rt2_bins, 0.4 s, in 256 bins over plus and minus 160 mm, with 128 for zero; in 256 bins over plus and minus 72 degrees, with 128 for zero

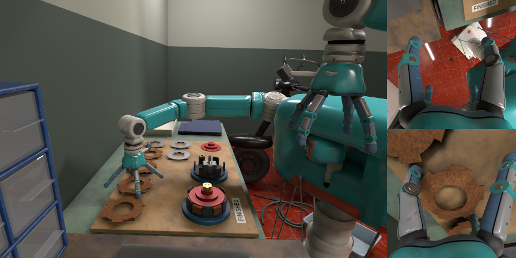R 591 -385 786, 0 -1 -100, 14 99 -1, 126, tips 0 -73 123, 97 0 108, 0 73 123, -96 0 109. L 352 104 1092, 0 0 -100, 0 -100 0, 126, tips 0 73 123, 73 0 123, 0 -73 123, -73 0 123. Base. Camera 766 330 1223, -47 -83 -31, -87 49 2

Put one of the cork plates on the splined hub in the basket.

0 128 128 128 128 128 128 48 128 137 128 128 128 128 128 119 128 128 128 128 128 128 128 128 128 128 0 128 128 128 128 128 128 128 128 128 128 128 128 128 128 128
